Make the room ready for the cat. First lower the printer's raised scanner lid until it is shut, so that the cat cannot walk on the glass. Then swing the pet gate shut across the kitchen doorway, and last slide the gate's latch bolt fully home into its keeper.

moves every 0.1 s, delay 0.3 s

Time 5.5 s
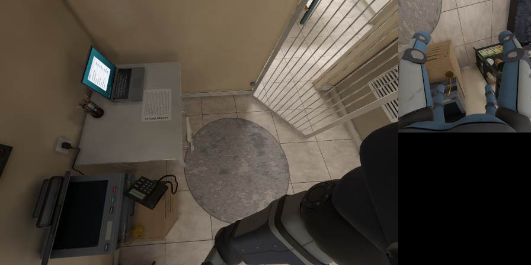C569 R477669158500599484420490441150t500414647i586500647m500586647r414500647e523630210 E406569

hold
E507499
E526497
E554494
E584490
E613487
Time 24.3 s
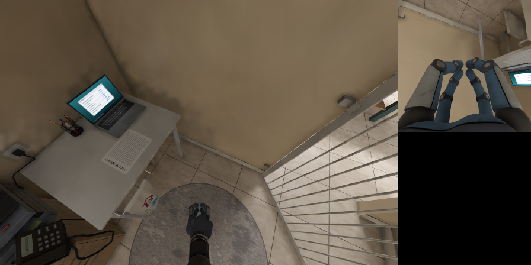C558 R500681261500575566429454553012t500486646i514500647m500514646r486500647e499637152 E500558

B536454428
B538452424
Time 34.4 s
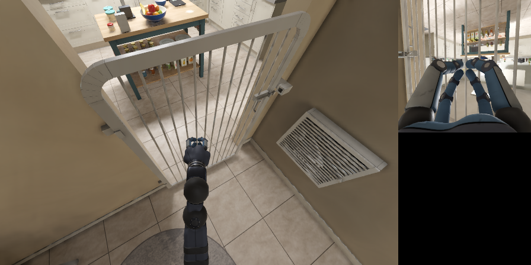C558 R497638322500550586429439535012t500486646i514500647m500514646r486500647e499638209 E500558

B501496501
B503489502
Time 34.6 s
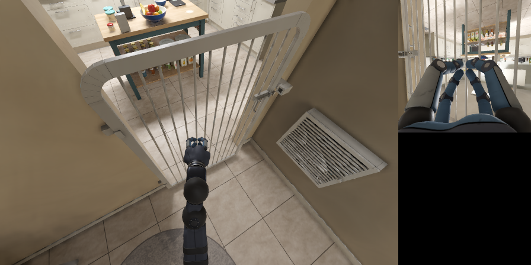C558 R497638322500550587429439535012t500486646i514500647m500514646r486500647e499638209 E500558

B506481504
B508473505
B510465507
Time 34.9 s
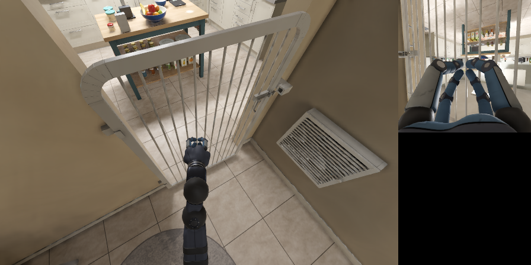C558 R497638322500550587429439535012t500486646i514500647m500514646r486500647e499638209 E500558

B512459508
B514453509
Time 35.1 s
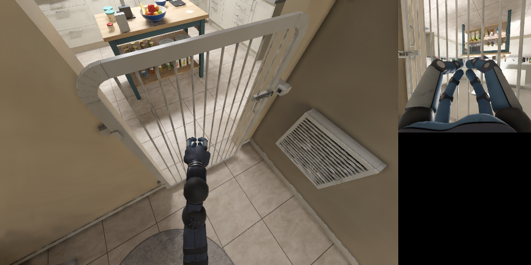C558 R497638322500550587429439535012t500486646i514500647m500514646r486500647e499638209 E500558

B515447510
B516442512
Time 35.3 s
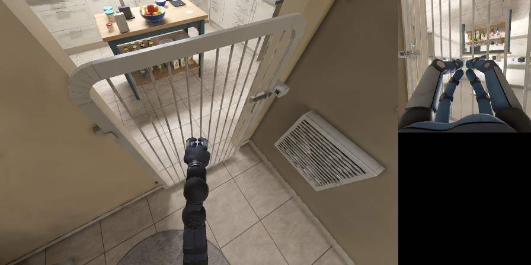C558 R497638322500550587429439535012t500486646i514500647m500514646r486500647e499638209 E500558

B518439513
B519436513
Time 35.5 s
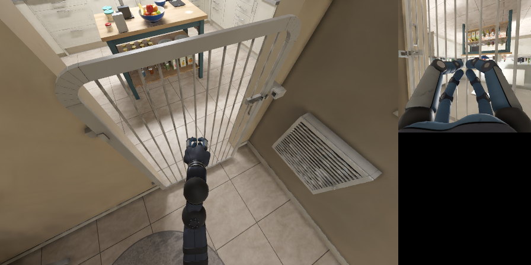C558 R497638322500550587429439535012t500486646i514500647m500514646r486500647e499638209 E500558

B520434513
B520433513
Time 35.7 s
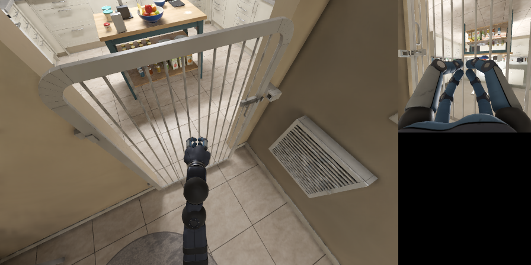C558 R497638322500550587429439535012t500486646i514500647m500514646r486500647e499638209 E500558

B520432514
B520433514
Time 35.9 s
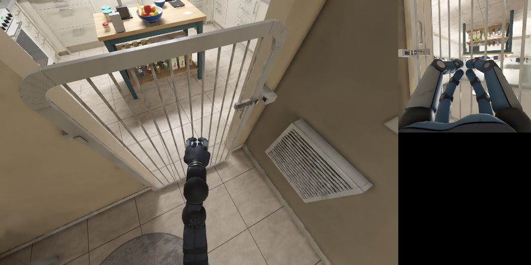C558 R497638322500550587429439535012t500486646i514500647m500514646r486500647e499638209 E500558

B520434513
B519437512
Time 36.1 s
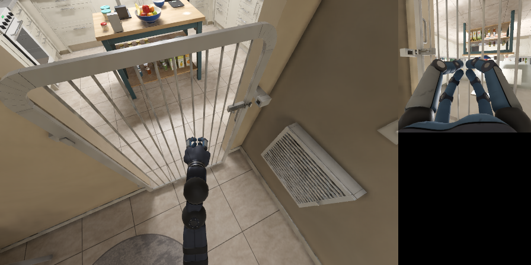C558 R497638322500550587429439535012t500486646i514500647m500514646r486500647e499638209 E500558

B517441512
B516445511
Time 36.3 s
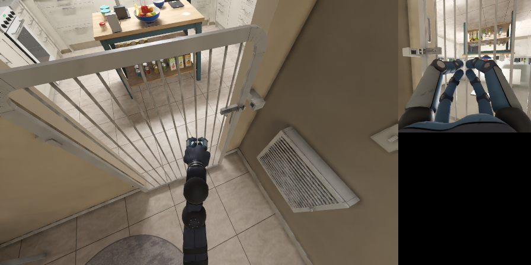C558 R498638322500550587429439535012t500486646i514500647m500514646r486500647e498638209 E500558

B515450510
B513455509
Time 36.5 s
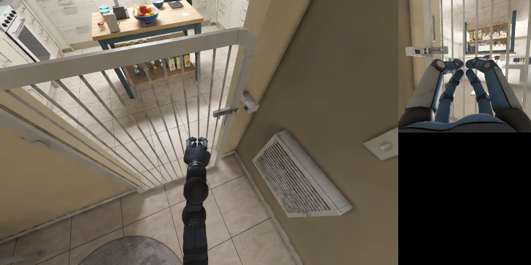C558 R498638322500550587429439535012t500486646i514500647m500514646r486500647e498638209 E500558

B511462508
B509469506
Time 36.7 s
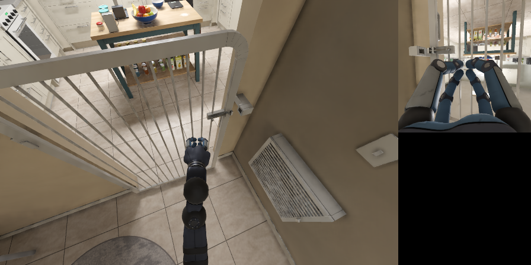C558 R497638322500550587429439535012t500486646i514500647m500514646r486500647e499638209 E500558

B507477505
B504484503
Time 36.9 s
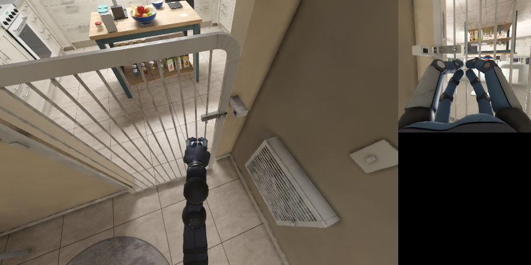C558 R497638322500550587429439535012t500486646i514500647m500514646r486500647e499638209 E500558

B502492502
hold
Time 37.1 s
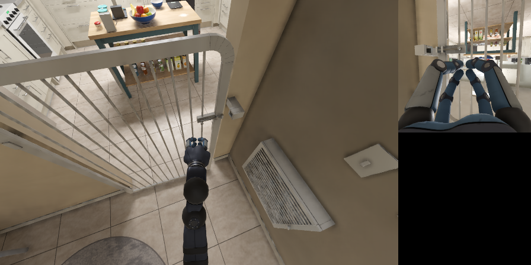C558 R497638322500550587429439535012t500486646i514500647m500514646r486500647e499638209 E500558

hold
hold
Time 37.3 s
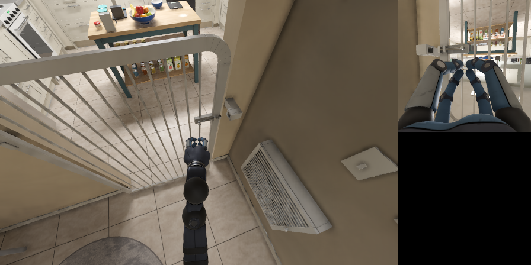C558 R497638322500550587429439535012t500486646i514500647m500514646r486500647e499638209 E500558

hold
R500501501
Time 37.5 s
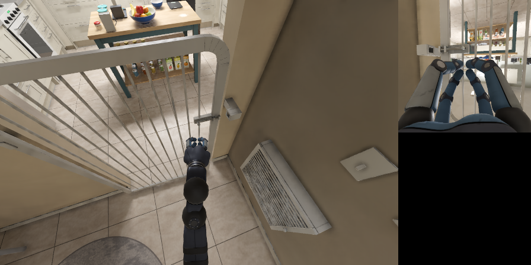C558 R497638322500550587429439535012t500486646i514500647m500514646r486500647e499638209 E500558

R498506508
R496511518
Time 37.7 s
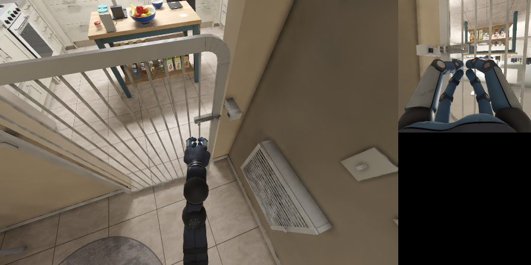C558 R497638322500550587429439535012t500486646i514500647m500514646r486500647e499638209 E500558

R493516526
R492520531500501500500
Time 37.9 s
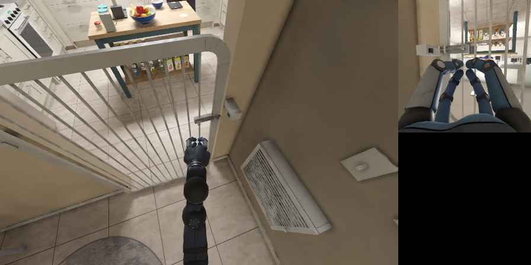C558 R497639323500550587429439535012t500486646i514500647m500514646r486500647e499638209 E500558

R491523533
R492522533
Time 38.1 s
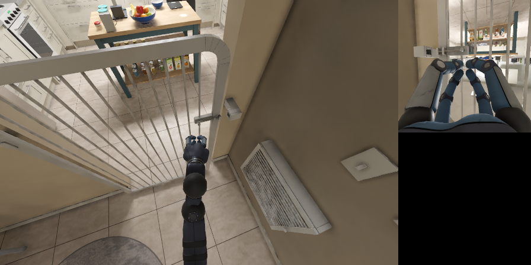C558 R496642327500550587429439535012t500486646i514500647m500514646r486500647e498637211 E500558

R492519530
R493515527
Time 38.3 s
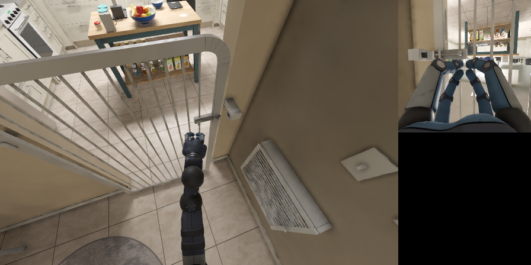C558 R494646334501550587430439536012t500486646i514500647m500514646r486500647e497636215 E500558

R494511524
R496507522
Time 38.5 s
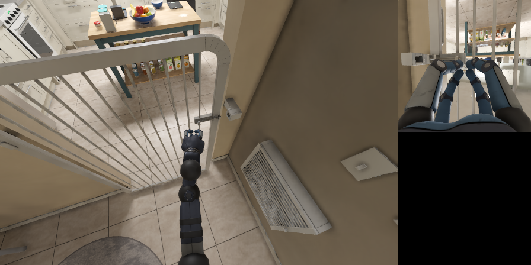C558 R493651341501550587430439536012t500486646i514500647m500514646r486500647e496633220 E500558

R502504519
R509502515
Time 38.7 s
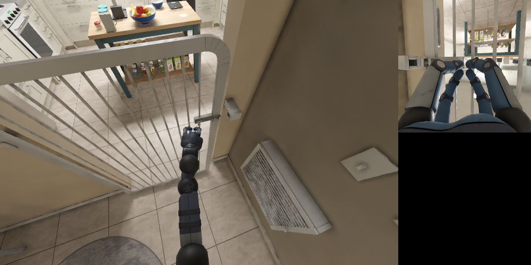C558 R491654347501550587430439536012t500486646i514500647m500514646r486500647e495630225 E500558

R516501510
R519500507
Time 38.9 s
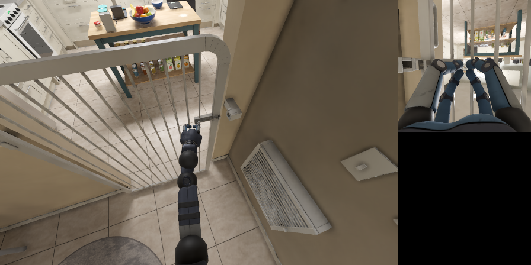C558 R490655352501550587430439536012t500486646i514500647m500514646r486500647e495628230 E500558

R521500506
R521501506r498498500
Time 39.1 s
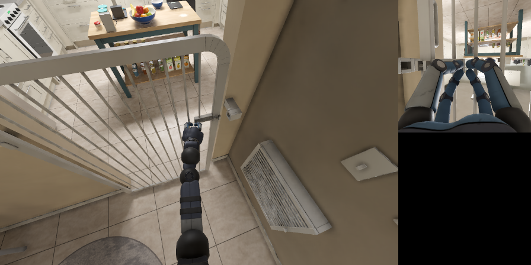C558 R493656355501550587430439536012t500486646i514500647m500514646r486500647e496625233 E500558

R521501505r498497501
R521500505
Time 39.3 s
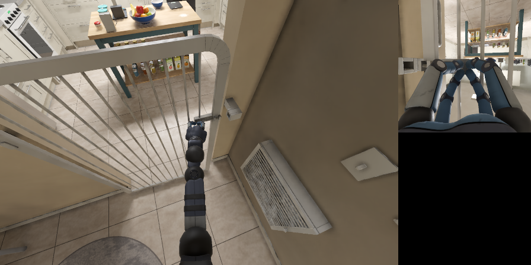C558 R497655356501550587429439536012t500486646i514500647m500514646r487502646e498624235 E500558

R520500505r498496501
R518500505r498496501
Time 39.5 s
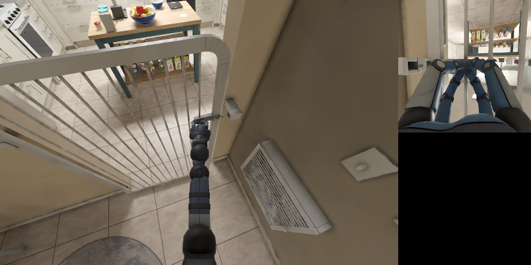C558 R502656358501550587430439536012t500486646i514500647m500514646r487503646e500623236 E500558

R511501503r498495501
Rr498495501
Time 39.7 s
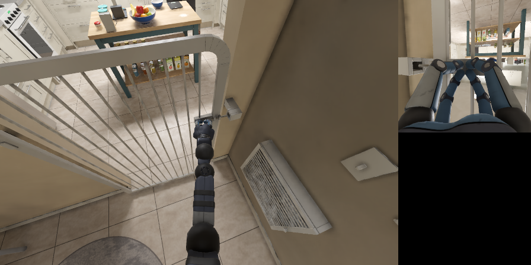C558 R506656359501550587430439536012t500486646i514500647m500514646r487502646e502622237 E500558

hold
hold
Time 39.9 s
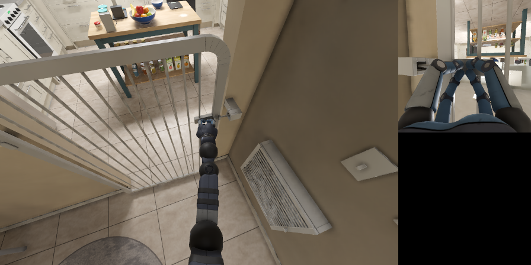C558 R509656360501550587430439536012t500486646i514500647m500514646r486501646e504621238 E500558

R501501500
R503501501
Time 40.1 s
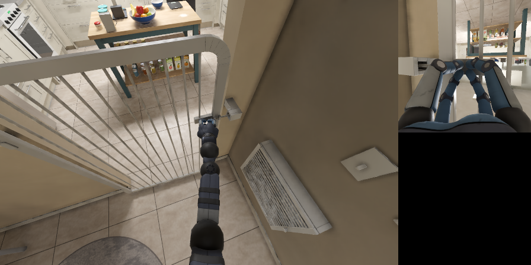C558 R510656360501550587430439536012t500486646i514500647m500514646r485501647e505621239 E500558

R505501501r499496500
R506500501
R506500501
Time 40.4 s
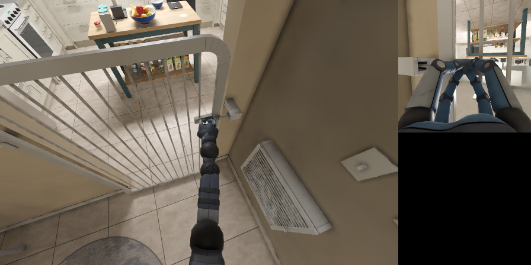C558 R510656360501550587429439536012t500486646i514500647m500514646r485501647e505621239 E500558

R506500502r500496500
R506501502
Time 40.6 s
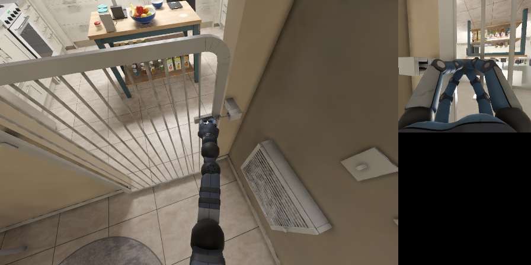C558 R511656360501550587429439536012t500486646i514500647m500514646r485500647e506620239 E500558

R506501502
R507501501
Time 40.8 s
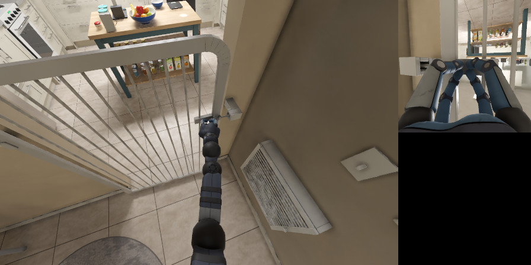C558 R512656360501550587429439536012t500486646i514500647m500514646r485500647e506620239 E500558

R508501502r497494502
R509501502
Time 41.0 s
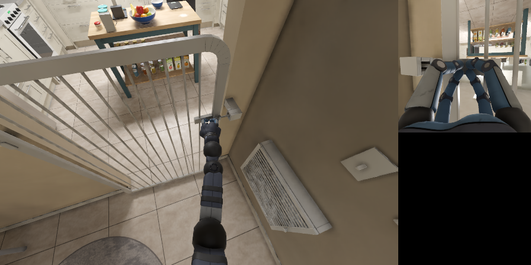C558 R513655361501550587429439536012t500486646i514500647m500514646r487501646e507619240 E500558

R501500500500500500500r493492503
R499501498500501500500r491491504
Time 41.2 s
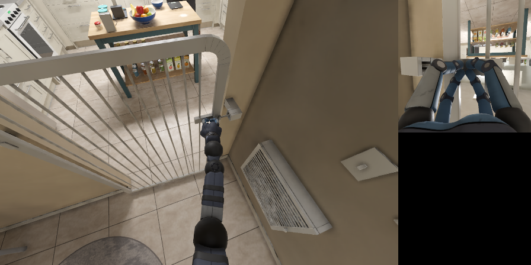C558 R514655361500550587429439535012t500486646i514500647m500514646r489502645e508619240 E500558

R500501499r491490504
Rr491490504
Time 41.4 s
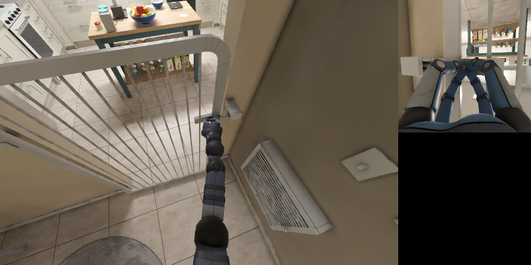C558 R514655362500550587429439535013t500486646i514500647m500515646r491504644e508618241 E500558

hold
Rr491490504
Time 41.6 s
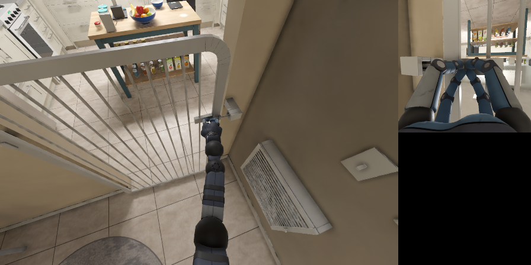C558 R514655361500550587429439535013t500486646i514500647m500515646r489502645e508619240 E500558

Rr490490504
R499502498
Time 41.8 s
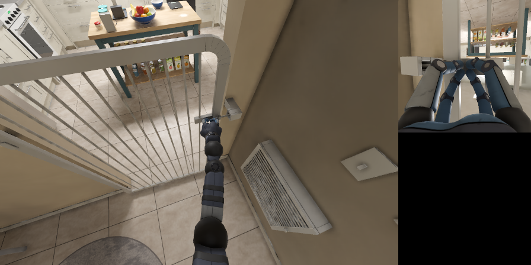C558 R513655361500550587429439535013t500486646i514500647m500515646r488501645e507619240 E500558

R494502496r490490504
R493501491
R495499485t500498500i502500500m500501500r493492501
